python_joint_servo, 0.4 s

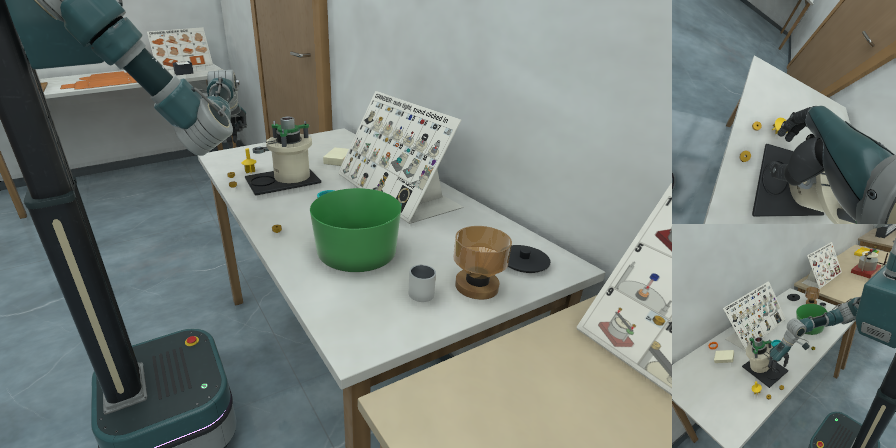R joints 33 8 -69 95 34 -63 0, 387 202 896, 0 -2 -100, 32 95 -2, 42, tips 15 18 124, 24 75 125, 6 75 125, -10 40 66, -21 39 59. Torso joints 843. Base. Camera 110 -1186 1333, 36 80 -48, 90 -43 -4
arm.servo_j([0.578, 0.143, -1.209, 1.651, 0.590, -1.095, -0.007])
arm.gripper.move(0.042)
arm.move_thumb(0.015, 0.018, 0.124)
arm.move_index(0.024, 0.075, 0.125)
arm.move_middle(0.006, 0.075, 0.125)
arm.move_ring(-0.010, 0.040, 0.066)
arm.move_little(-0.021, 0.039, 0.059)
torso.move(0.843)
base.move(0.000, 0.000, 0.000)

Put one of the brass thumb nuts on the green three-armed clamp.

arm.servo_j([0.480, 0.116, -1.263, 1.441, 0.528, -0.874, -0.072])
arm.move_thumb(0.015, 0.019, 0.124)
arm.move_index(0.024, 0.075, 0.126)
arm.move_ring(-0.010, 0.041, 0.066)
arm.move_little(-0.021, 0.040, 0.059)
